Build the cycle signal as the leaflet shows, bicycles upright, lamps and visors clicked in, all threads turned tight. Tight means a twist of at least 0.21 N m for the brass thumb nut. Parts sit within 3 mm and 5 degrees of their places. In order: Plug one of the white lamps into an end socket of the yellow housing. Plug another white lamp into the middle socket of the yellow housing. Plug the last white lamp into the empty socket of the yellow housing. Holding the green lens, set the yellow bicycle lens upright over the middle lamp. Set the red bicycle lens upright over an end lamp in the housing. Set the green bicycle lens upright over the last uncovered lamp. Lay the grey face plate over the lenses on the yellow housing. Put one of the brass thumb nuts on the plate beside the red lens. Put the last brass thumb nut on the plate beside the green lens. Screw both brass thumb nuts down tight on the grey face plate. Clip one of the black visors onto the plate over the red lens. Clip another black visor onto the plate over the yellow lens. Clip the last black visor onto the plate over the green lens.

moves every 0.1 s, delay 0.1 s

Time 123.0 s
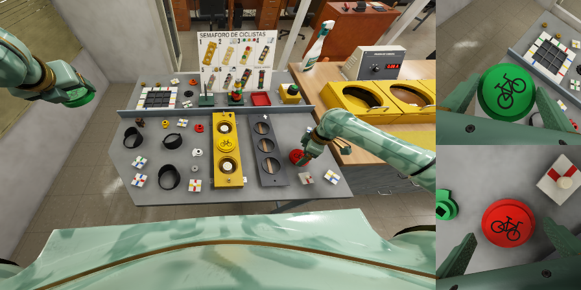C558 R593642319500600500449500414098e626571257 L397569332468576556587500550081e367543249

R500515500
hold
R500502499
hold
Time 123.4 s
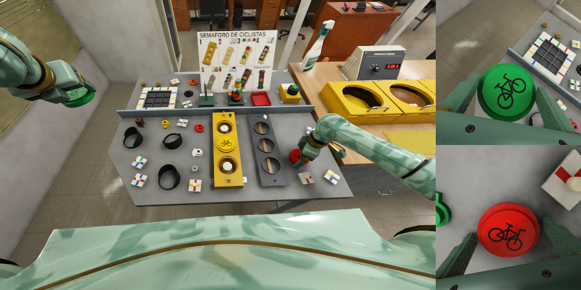C558 R593646319500600500449500414098e625573257 L397569332468576556587500550081e367543249

R500500500
hold
R500499500
R500498500500500500460
R500498500500500500460
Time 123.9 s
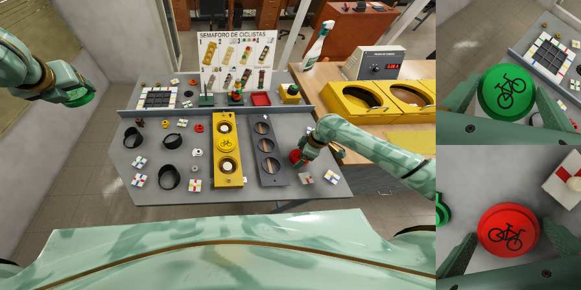C558 R593646319500600500449500414098e625573257 L397569332468576556587500550081e367543249

R500499499500500500460
R500500499500500500490
R500500500500500500490
R500499500500500500490
hold
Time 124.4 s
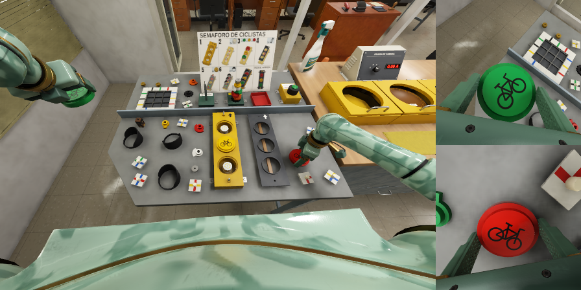C558 R593645320500600500449500414083e625573257 L397569332468576556587500550081e367543249

hold
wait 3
R500488499
R500475499
R500465500500499500500
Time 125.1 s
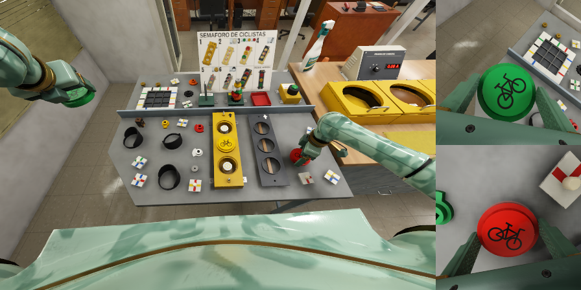C558 R593641319500600500449500414083e627570257 L397569332468576556587500550081e367543249

R498463501500496500500
R490469505500487500500
R481478509500476500500
R475487512500469500500
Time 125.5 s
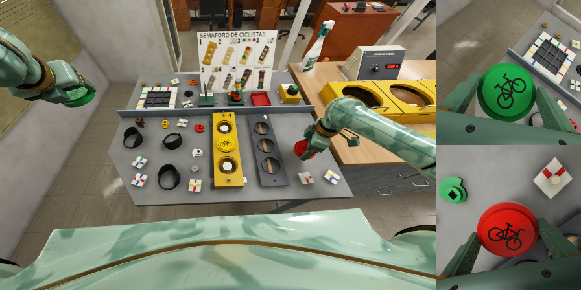C558 R589628322500600500466500406083e627567261 L397569333468576556587500550081e367543249

R473492514500466499500
R472495514500465499500
R472495514501465500500
R471496513501465500500
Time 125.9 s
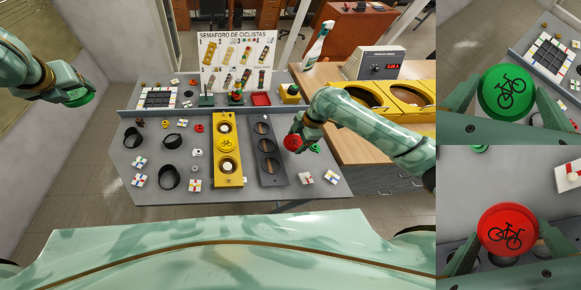C558 R577625327500600500516500401083e620571269 L397569332468576556587500550081e367543249

R471497513501465500500e478513519
R471497514501465500500e476513518
R472498514501465500500
R472498514501465500500
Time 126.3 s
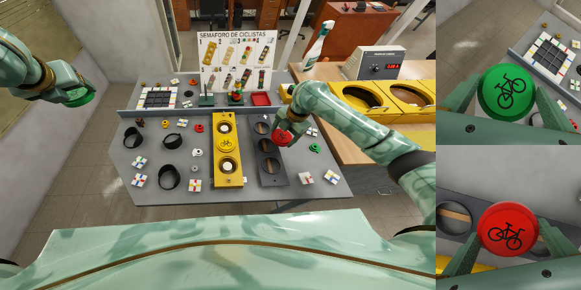C558 R565624334500600500563500422083e610576277 L397569333468576556587500550081e367543249

R472499513500465500500
R472499514501465500500
R472499514501464500500
R471499513501464500500
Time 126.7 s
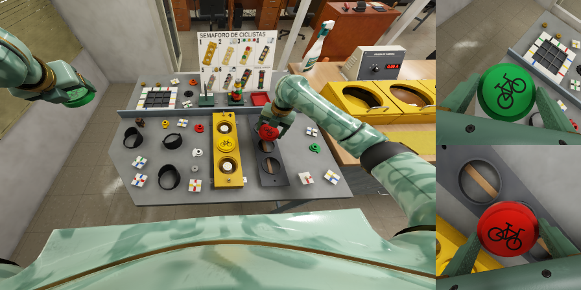C558 R553625339500600500593500464083e599579285 L397570333468576556587500550081e367543249

R471499514501465500500e470506514
R472499514501465500500e470506513
R472499514501465500500
R472499514501465500500
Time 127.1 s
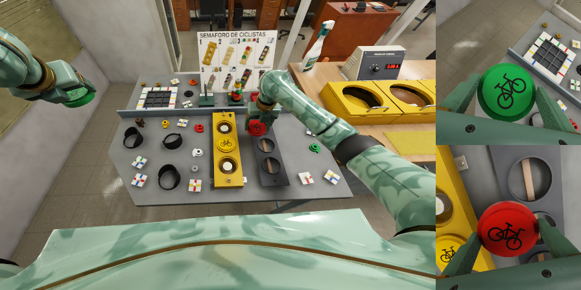C558 R541624345500600500599500516083e587580291 L397569332468576556587500550081e367543249

R472499513501465500500
R473499513501466500500
R475499512501468500500
R479499510501475500500
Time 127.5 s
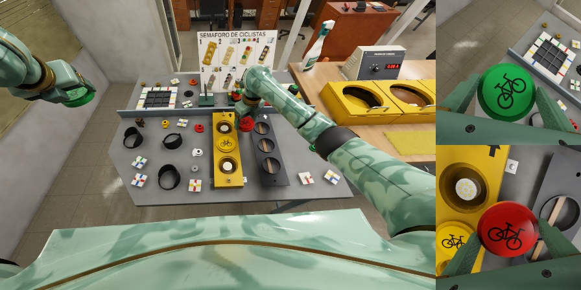C558 R530624351500600500579500561083e575579296 L397569332468576556587500550081e367543249

R486499507501482500500
R493499503500490500500
hold
hold
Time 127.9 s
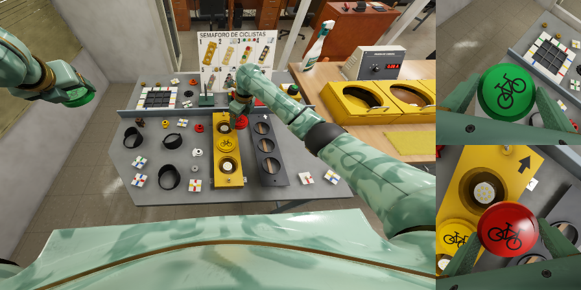C558 R526624353501600500568500574083e570578297 L397569332468576556587500550081e367543249

hold
R500500500
R498501500
R489506501500500501500
R479511503
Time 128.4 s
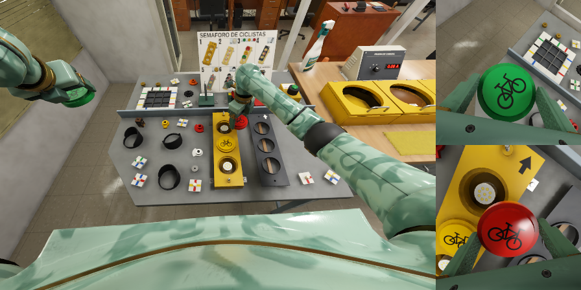C558 R524625353500600499568500573083e569578297 L397569332468576556587500550081e367543249

R471515505
R469517506501501500500
R476517505
R485515503
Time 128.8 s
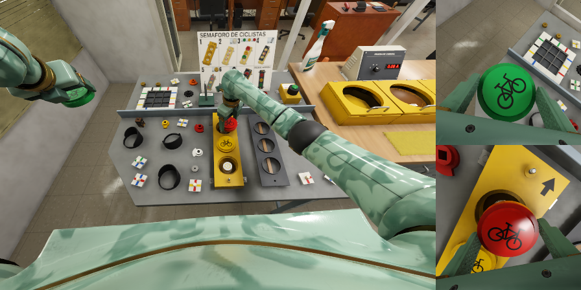C558 R513633356500600499569500573083e557577298 L397569332468577556587500550081e367543249

R494508501
R498502500
R500500499500500501500
hold
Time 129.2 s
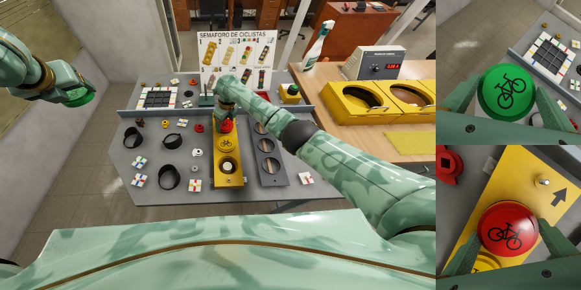C558 R511635356499600500569500573083e554577298 L397569332468576556587500550081e367543249

hold
R500498500
hold
R500499500500500499500
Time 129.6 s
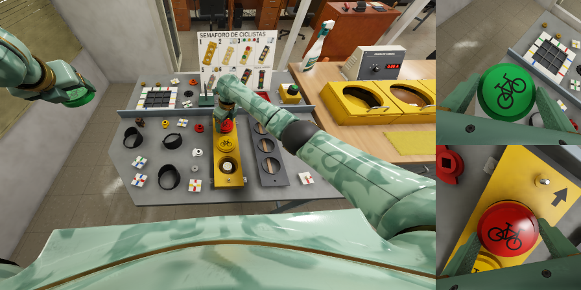C558 R511635356499600500569501573083e554576298 L397569332468576556587500550081e367543249

hold
R500503500
R499505500
R500504499
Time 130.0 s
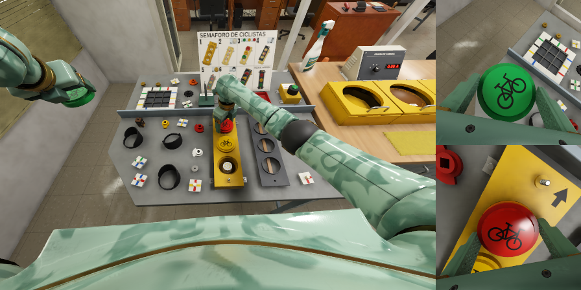C558 R511636356500600500569500573083e554576298 L397569332468576556587500550081e367543249

hold
hold
hold
R499499499500500500510
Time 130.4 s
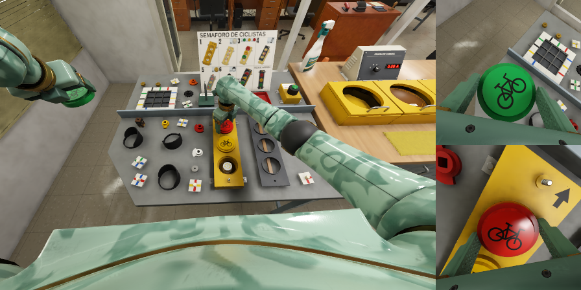C558 R511637356500600500569500573083e554577298 L397569332468576556587500550081e367543249

R500499500500500500508
R500500500
hold
hold
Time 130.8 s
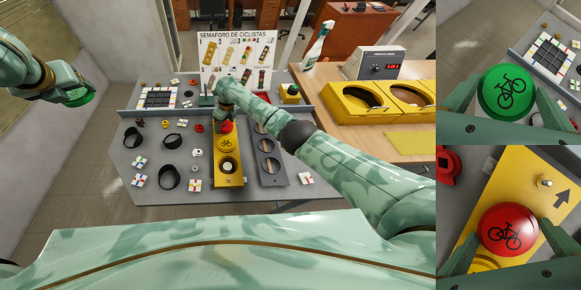C558 R511637356500600500569500573091e553576298 L397569332468576556587500550081e367543249

hold
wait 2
R501486499 L511505498498504500500
R503475498501501500505 L523511496496509500500
R512476493504505501500 L534517494494513499500
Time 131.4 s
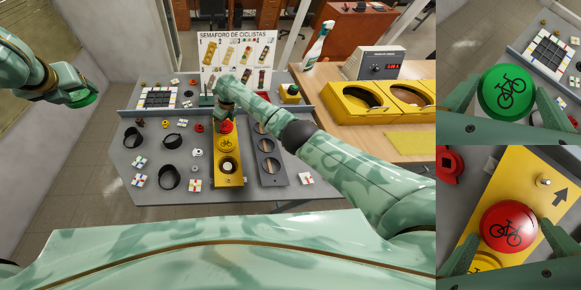C558 R511631356500600500569500572096e556576298 L401572332471578556590501544081e368544250

R522485486508510501500 L541521492493516498500
R528492480510513502500 L545523492494519499500
R531496478511514502500 L546523492495519499500
R531498478512515503500e544521473 L545523492495519498500
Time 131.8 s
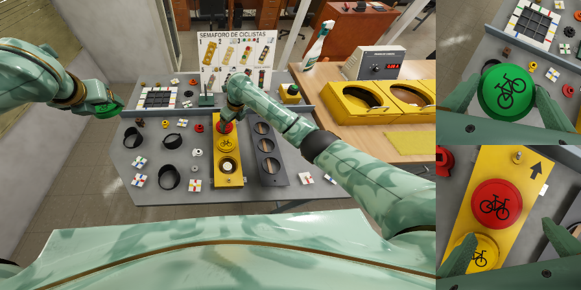C558 R521627349499599515580492559096e574584292 L419581329487583554598503520081e370548255

R531499478512515503500 L545523491495519498500
R532499478512515504500 L545523491497520498500
R532498478512514505500 L545522492498520498500
R532498478512514505500 L546523492499520497500
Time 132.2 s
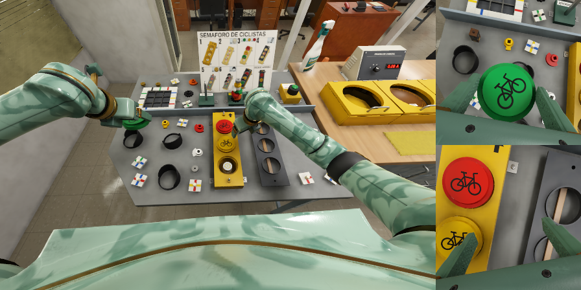C558 R534626340498594533591488539096e591590279 L438591326504586551600501491081e375555261

R531498478512514506500 L546523492499520497500
R531497479512514507500 L545522491500519497500
R530497479511513507500 L545521491501519497500
R530497479511512507500 L545522492502519497500
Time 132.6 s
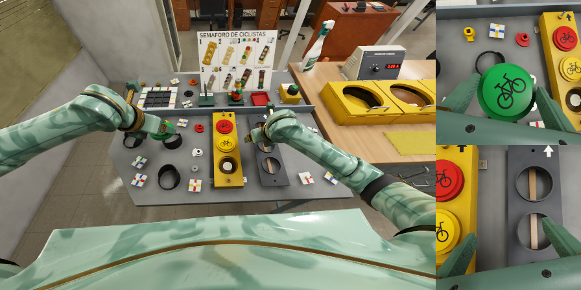C558 R547625331498587550598492518096e607590264 L458601323521586547593497464081e381564266

R528497480511511507500e530491460 L544522492503519496500
R522497484509509506500 L544522492504519496500
R515498489506506504500 L544521492505519496500
R508499495503503502500 L545521492506519496500
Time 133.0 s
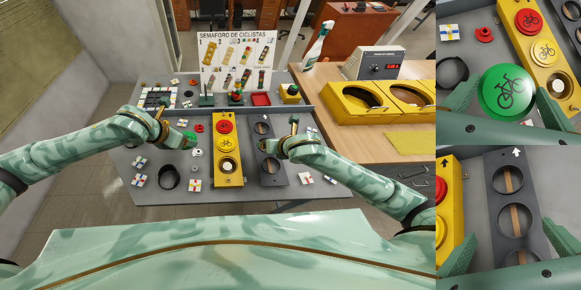C558 R557624324498579561600499505096e618587251 L477611320538582543579495439081e389574269

L545521492506518496500
L543521492507517495500
L540519493507516495500
L532515494506513496500
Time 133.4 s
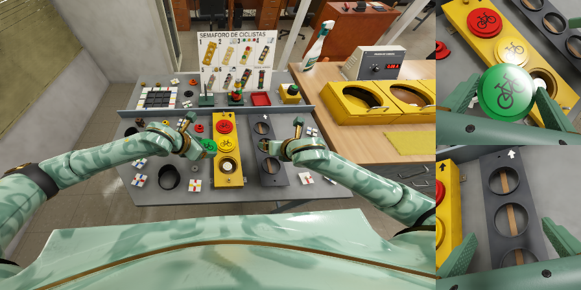C558 R557624324498578562600500504096e618586250 L495620317553576538561498420081e398583269

L522510496505509497500
L511505498503505498500
hold
L500500500
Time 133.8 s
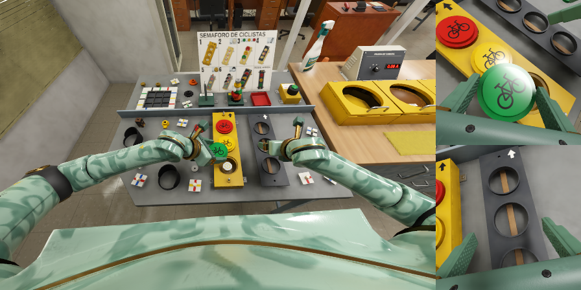C558 R557624324498579562600500504096e618586250 L501623316558572537553500415081e401585270

hold
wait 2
L507504493500499500500
L515510487
R500500499 L521514482500498501500e520521492
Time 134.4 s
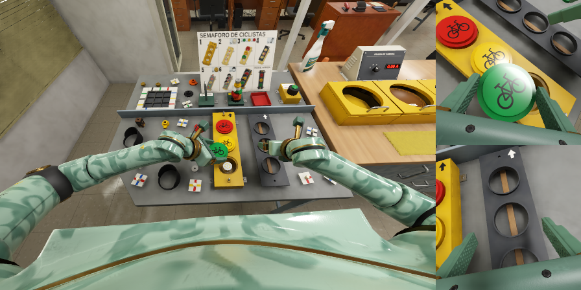C558 R557624324498579562600499504096e618586250 L503624314558572537554500416081e404588269

L521515483500498501500
L516515487
L510514492
L504509496
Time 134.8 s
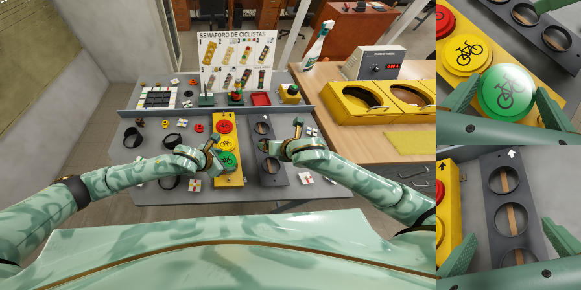C558 R557624324498579562600500504096e618586250 L511631308557573538555500417081e411594266

L501502498
hold
L500499499500499500500
hold
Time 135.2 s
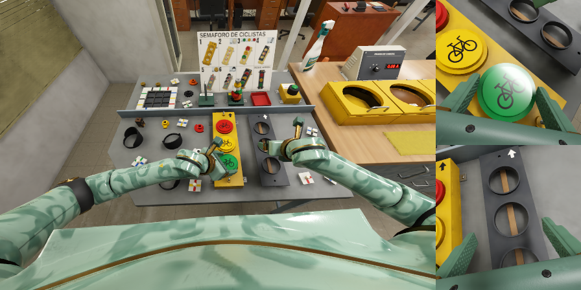C558 R557624324498579562600500504096e618586250 L511632307557573538556500417081e411595265

hold
L500504500
L500508500
L500507499
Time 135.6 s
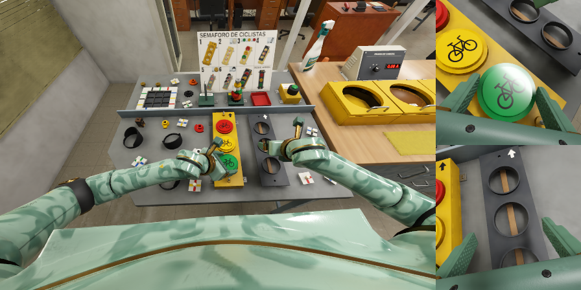C558 R557624324498579562600500504096e618586250 L512633307557573539556500417081e411595265

hold
hold
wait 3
L500499501
hold
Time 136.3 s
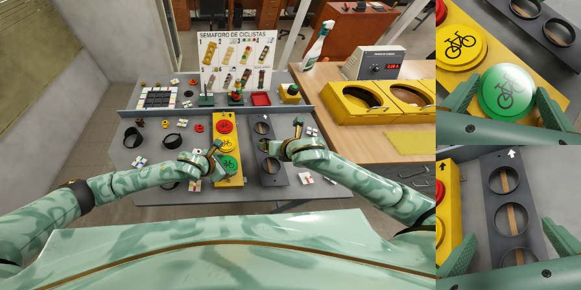C558 R557624324498579562600500504096e618586250 L512634307556573539556500417081e411595265

hold
hold
L500500500500500500510
hold
hold
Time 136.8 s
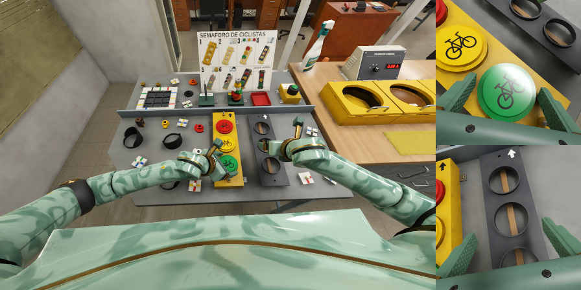C558 R557624324498579562600500504096e618586250 L512634308556573538556500417091e411595265

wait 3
R500509506
R500519512
R500523514
R500521514
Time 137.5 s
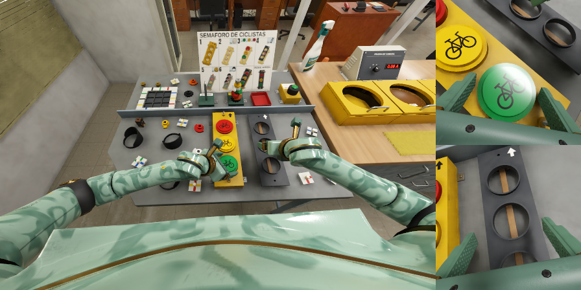C558 R557629327498579562600499504096e616588251 L512634307556573538556500417091e411595265

R500518513
R499516513
R499515512
R500513510
